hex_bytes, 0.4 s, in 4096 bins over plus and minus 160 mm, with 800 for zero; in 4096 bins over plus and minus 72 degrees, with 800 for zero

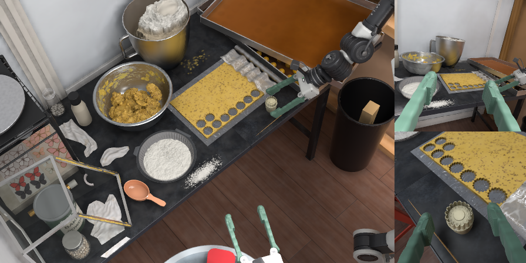R 145 1406 996, -76 64 -6, -8 0 100, 80. L 23 1207 501, -25 0 97, 97 0 25, 70. Camera 2186, -7 84 53, 100 8 0

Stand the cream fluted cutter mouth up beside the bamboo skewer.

9947FA63D80776D80B5A68008008008008008006FF
